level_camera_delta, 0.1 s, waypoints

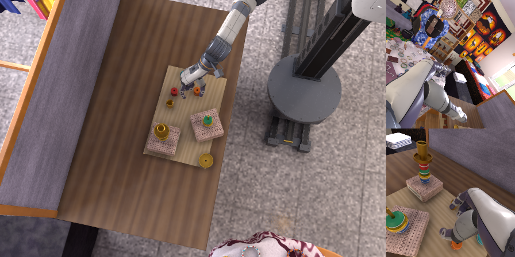R 18 1291 490, 5 91 -42, -99 -1 -15, 32, tips 15 14 125, 15 79 125, 6 44 73, -10 40 63, -21 39 58. L 621 857 243, -98 20 -6, -6 2 100, 96, tips 15 12 123, 21 -106 124, 4 -106 125, -13 -107 122, -28 -104 102. Camera 1409, 2 96 26, 100 -2 0

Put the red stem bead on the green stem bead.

R466515537499501500501t500500500i500500500m500500500r500500501l500500501 L500501500
